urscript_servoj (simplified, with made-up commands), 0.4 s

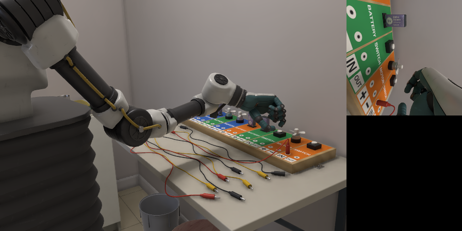R joints 31 -1 64 -56 -58 4, 611 -365 958, -3 -79 -61, 99 -9 8, 11, tips 18 28 106, 18 66 108, 7 44 74, -10 40 66, -22 39 60. Torso joints 412. Base. Camera -187 -802 1261, 63 72 -28, 74 -67 -5
servoj([0.5487, -0.0216, 1.1136, -0.9840, -1.0095, 0.0685])
rq_move(225)
set_thumb([0.018, 0.028, 0.106])
set_index([0.018, 0.066, 0.108])
set_middle([0.007, 0.044, 0.074])
set_ring([-0.010, 0.040, 0.066])
set_little([-0.022, 0.039, 0.060])
set_torso([0.412])
set_base([0.000, 0.000, 0.0000])

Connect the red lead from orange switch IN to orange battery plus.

servoj([0.5471, -0.0244, 1.1167, -0.9877, -1.0109, 0.0678])
rq_move(226)
set_thumb([0.018, 0.029, 0.106])
set_middle([0.007, 0.043, 0.074])
set_little([-0.021, 0.039, 0.059])
set_base([-0.013, 0.019, 0.1596])
